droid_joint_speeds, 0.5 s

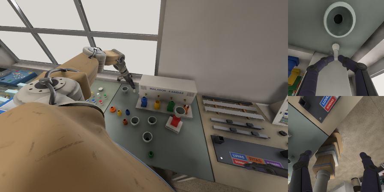R joints 137 18 -137 116 -44 33 -73, 337 -196 236, -10 2 -100, -27 -96 0, 126, tips 0 -74 146, 0 74 147. L joints 80 61 -107 41 -51 31 -41, 443 596 68, 32 -20 -93, 52 85 0, 7, tips 0 12 145, 0 -12 146. Torso joints 560. Base. Head 48 45. Camera 73 62 611, 47 52 -72, 74 -67 0

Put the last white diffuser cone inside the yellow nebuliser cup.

[0.00, 0.00, 0.00, 0.00, 0.00, 0.00, 0.00, 0.00, 0.000, 0.000, 0.000, 0.000, 0.000, 0.000, 0.66, 0.32, 0.12, 0.58, -0.65, -0.40, 0.06, 1.00, 0.000, 0.000, 0.000, 0.000, 0.000, 0.000, 0.000, 0.000, 0.000, 0.000, 0.00, 0.00]
